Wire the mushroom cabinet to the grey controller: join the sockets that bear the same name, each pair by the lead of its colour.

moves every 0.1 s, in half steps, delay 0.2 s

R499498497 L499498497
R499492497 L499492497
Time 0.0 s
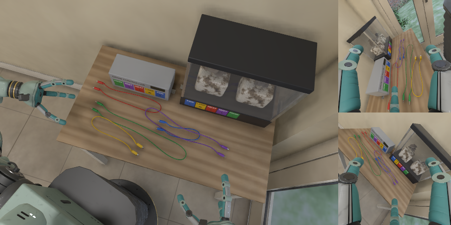C568 R532678256491547588599495513142t500418647i571541647m429541647e541673138 L413695337595530492490506401142t500582647i571459647m429459647e327731307

R499478497e502482501 L499480497e500482500
R498460499e501464503 L499460497e499462502
R498442499e503448503 L498442499e500444504
R499434497e505442504 L498434499e500438506
R499436497e503444503 L498436499e500440504
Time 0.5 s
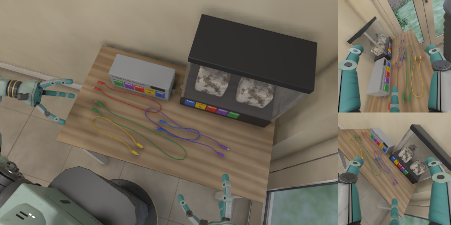C568 R532674256491547588599495513142t500418647i571541647m429541647e542669139 L413692337595530492490506401142t500582647i571459647m429459647e326726308

R499440497e501444503 L499440497e499442502
R498448499e500446500 L499448497e501448496
R498462499e495450496 L499462497e501460492
Le501478492
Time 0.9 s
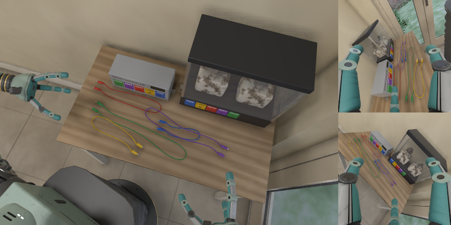C568 R532664256491547588599495513142t500418647i571541647m429541647e542659139 L413681337595530492490506401142t500582647i571459647m429459647e326716308

hold
hold
hold
R499496497
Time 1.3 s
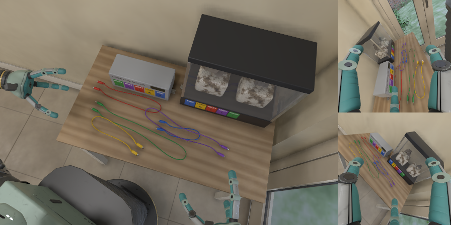C568 R532660256491547588599495513142t500418647i571541647m429541647e541655138 L413678337595530492490506401142t500582647i571459647m429459647e326713307

hold
hold
hold
hold
hold
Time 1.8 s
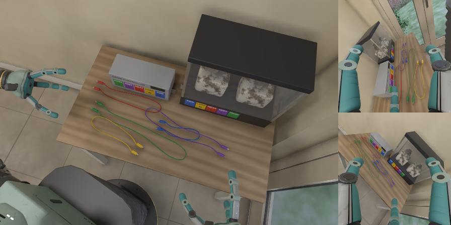C568 R532660256491547588599495513142t500418647i571541647m429541647e541655138 L413678337595530492490506401142t500582647i571459647m429459647e326713307

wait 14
R502504507499496502500t500503500i497498500m503499500 L497496503485508494500t500497500i497502500m503502500
R504510518499494504500t500512500i490494500m510494500 L496494509471518487500t500488500i490506500m510506500
R507518528500490506500i490494500m510494500 L496492516458526482500t500488500i490506500m510506500
R506522534499490508500t500510499i491495499m509495499 L497492520449528481500t500490500i491505500m509505500
R506526536499490508500t500506499i491495499m509495499 L497492520445530481500t500494500i490505500m510505500
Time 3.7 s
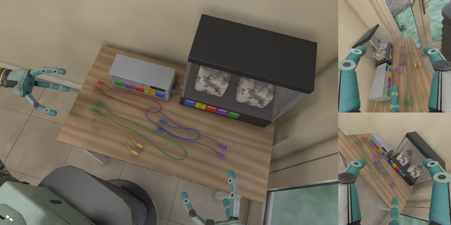C568 R533662259487547587599497517124t500430647i561535647m439535647e544655141 L413677338595521478480491402125t500570647i561465647m439465647e328714309

R506528536498490510500t500505500i490495500m510494500 L497492518441532480500t500495500i490505500m510505500
R506532536500490511500t500505500i489494500m510494500 L497492518437536480500t500495500i491506500m509506500
R507536537500490513500t500507500i489494500m511494500 L499492521431538478500t500494500i491506500m509506500
R507542539500492513500t500508500i490494500m510494500 L500494523426540481500t500493500i490506500m510506500
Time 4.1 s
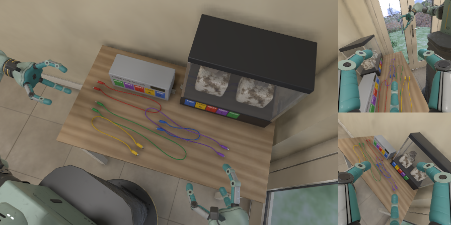C568 R533667265480547586598502522105t500436646i550529647m449529647e548656146 L412676341591502460463466414105t500564647i551470647m449470647e334715313

R507546539499492515500t500509500i490494498m510494498 L503496525422540481500t500492500i490505500m510505500
R504550540501494515500t500509500i490494494m510494494 L506498524418540484500t500491500i490506496m510506496
R503552537500496517500t500509500i490494491m510494491 L508500524413540487500t500491500i490506492m510506492
R501556537502498518500t500508500i489493488m512493488 L511502523412540490500t500492500i490506488m510506488
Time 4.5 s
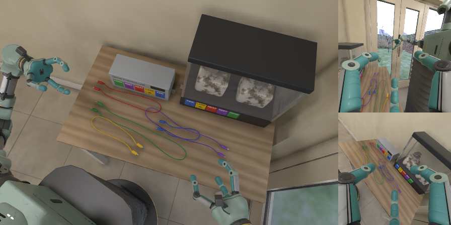C568 R535676273471545585596511527073t500448646i535521643m464521643e553657152 L413674345577468445439437451076t500553647i537479645m463479645e344720317

R499560536501498520500t500512495i490494492m510494492 L515506523408538493500t500490496i490506489m510506489
R499564536501500520500t500512491i491495496m509495496 L520510520409534498500t500488492i490505494m510505494
R498568533500502522500t500512489i492495499m508495499 L523514519409528504500t500488489i491505498m509505498
R499570532500506523500t500512491i495497499m505497499 L526520516410524511500t500488489i495503499m505503499
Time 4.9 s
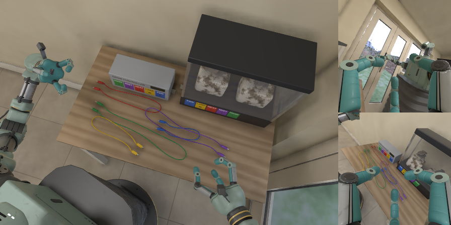C568 R535684278466541584594521528048t500461642i524514633m476514633e556660158 L414675349566441452432427496051t500541643i526485633m474485633e353727314

R496570528502508524500t500509495i495497500m505497500 L529524515412520518500t500490493i495503499m505503499
R495566526502510524500t500507498i496498500m504498500 L534530511412516523500t500493497i496502500m504502500
R493560523502512524500t500505499 L540534508413510527500t500495500i497502500m503502500
R495552519500512523500t500504500 L543538505414506530500t500495500
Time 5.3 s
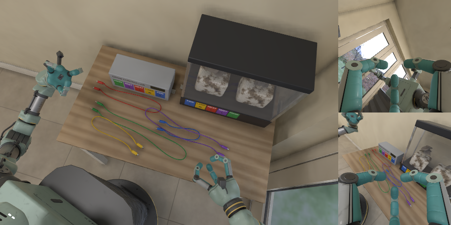C568 R534697284463535586591535524028t500474633i517510633m483510633e559664163 L420679353568429481442433545030t500527633i519489633m481489633e352734303

R498546516500514522500t500503500 L545542504417502533500t500495500
R497540514500514522500t500505498i495497497m505497497 L546544502420500532500t500496499i498501499m502501499
R497536514501514520500t500503500i500500499m500500499 L547544501423498533500t500493497i492505495m508505495
R498530512501514520500t500504498i495497497m504497497 L548546499427496530500t500499499i497501499m503501499
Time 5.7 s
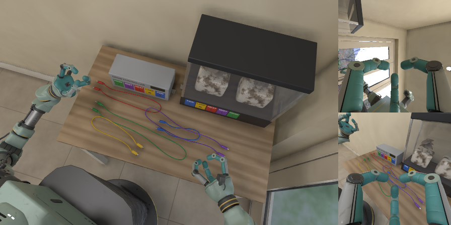C568 R534704287465531589587545518022t500479632i516509632m485509632e560668167 L428685355578439508453449571025t500522633i517490633m483490633e342735293

R498526512499516519500t500501501i502501501m498501501 L546544496431494530500t500500501i502499501m498499501
R500524511499516519500 L546546496434492527500
R500522511500516517500 L546544496437492525500
R501520509502516518500 L546546496440492524500
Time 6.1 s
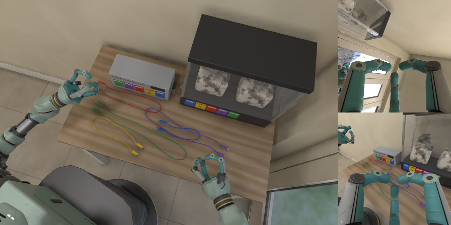C568 R534709290470527591583555511019t500481632i515508632m485508632e560673169 L436694355587461531457474587021t500520632i516491632m484491632e333729292

R503518510501518520500 L547548494440492524500
R505518510502522524500 L550552493440492524500
R508518514501526526500 L552556492439490526500
R511520515501532530500e486556503 L557560491439490526500
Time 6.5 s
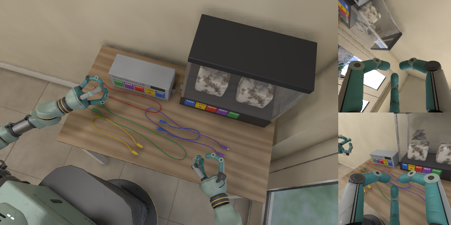C568 R535713292476524594577564504021t500481633i516509632m484509632e559679169 L445702355589486544456499590023t500520633i517490632m483490632e329721300

R514520518502536535500 L561564491440492529500
R517520517503538537500 L566568490441496531500
R518520515501538537500 L568572489444500535500
R520518514502538535500 L569576487447504538500
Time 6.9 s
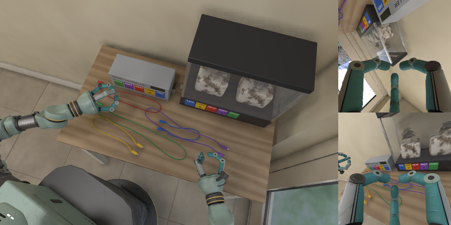C568 R538717295492519598561579489021t500481633i516509632m484509632e557689170 L456715353586519547449525583023t500520633i517490632m483490632e336716313

R518518513500536534500 L570576486453510540500
R519520511499536532500 L569574487460516543500
R518522509499534532500 L567572487468522546500
R519524507498534529500 L562566489473528548500
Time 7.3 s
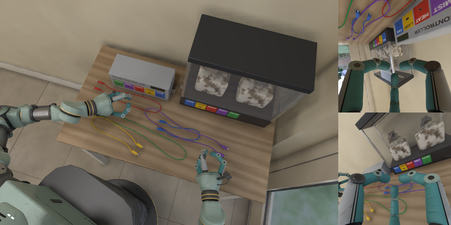C568 R542720298509519598541589479021t500481633i516509632m484509632e554697172 L468729351581549534447534578023t500520633i517490632m483490632e349713326

R516526504498532529500 L557562490479534550500
R514528503496532528500 L553556490485538550500
R510530502494530528500 L551554489492542550500
R509532499493528525500 L549550489495546552500
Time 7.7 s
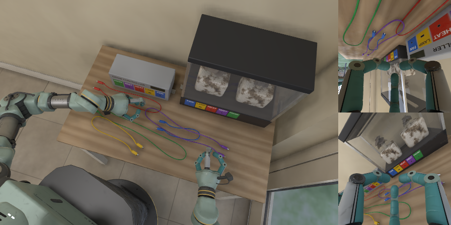C568 R545725298522523595523593472021t500481633i516509632m484509632e551704175 L477740349570570516452530582023t500520633i517490632m483490632e365706337

R507532498493526523500 L547548490499550553500
R504534495492524522500 L545544489504556553500
R502534494492524522500 L543544488508558552500
R500534496490522520500 L540540490511558551500
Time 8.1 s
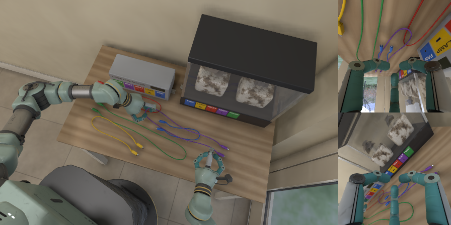C568 R547731298532530590505594466021t500481633i516509632m484509632e548710178 L484749347548588498469519593023t500520633i517490632m483490632e385699343

R498534495490520520500 L536536490514558548500
R496534494491518518500 L531532490515556544500
R495532492491516518500 L527528491518552539500
R492530493490516515500 L524526492517548534500
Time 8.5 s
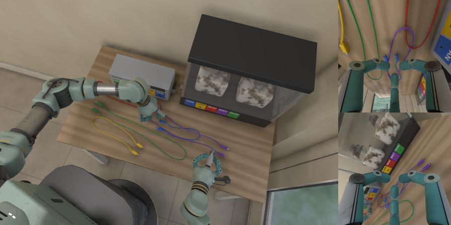C568 R548737298538539584490592462021t500481633i516509632m484509632e546715181 L490756346520598493499507600023t500520633i517490632m483490632e408694342

R490526492491514514500 L520522493517544530500
L513514494511532521500
hold
R496500499
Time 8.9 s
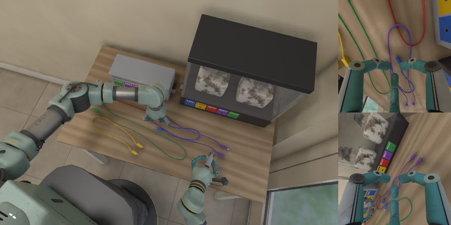C568 R547743296541547578479588458021t500481633i516509632m484509632e543719183 L494761345500600500525500597023t500520633i517490632m483490632e423692337

hold
hold
hold
hold
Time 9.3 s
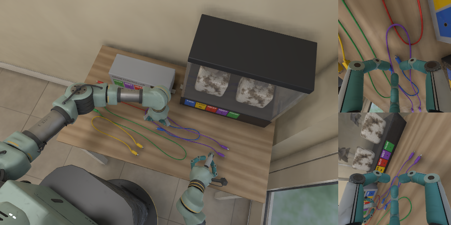C568 R547743296541547578478588458021t500481633i516509632m484509632e543719183 L494761345499600500526500597023t500520633i517490632m483490632e424692337

hold
R496496499
R496494499 L496496499
L494494498
hold
L496496499
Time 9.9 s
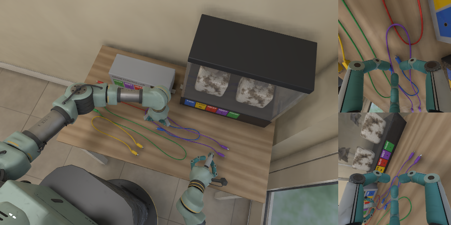C568 R547743296541547578478588458021t500481633i516509632m484509632e543719183 L494761345499600500526500597023t500520633i517490632m483490632e424692337

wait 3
L503516499
L510536497501498498500
L512556496
L514564497
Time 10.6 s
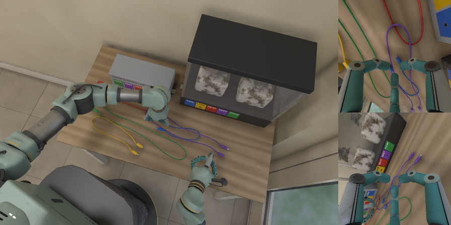C568 R547742296541547578478588458021t500481633i516509632m484509632e543719183 L494762345500600500526500597023t500520633i517490632m483490632e425693336

L507558498501498498500
L503546499
L498526499
hold
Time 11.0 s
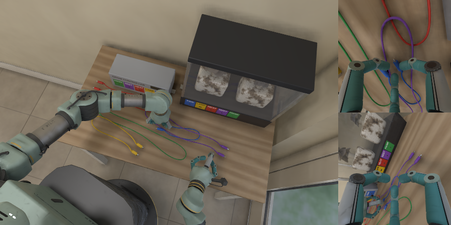C568 R547743296541547578478588458021t500481633i516509632m484509632e543719183 L496773344500600500525500597023t500520633i517490632m483490632e428699331

hold
Li500500501
hold
hold
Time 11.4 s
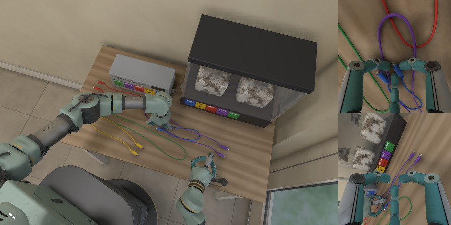C568 R547742296541547578478588458021t500481633i516509632m484509632e543719183 L496775344500600500524500597023t500520633i517490632m483490632e428699331

R490496503501498498500t500501500 Lt500495500i497502501m504502500
R483498504503494497500
R478498507504492495500 Lt500495500i501500501
R478500507505492493500e490512498 Lt500501500
R476500508505490491500e489512500 Lt500498498i496502498m504502498
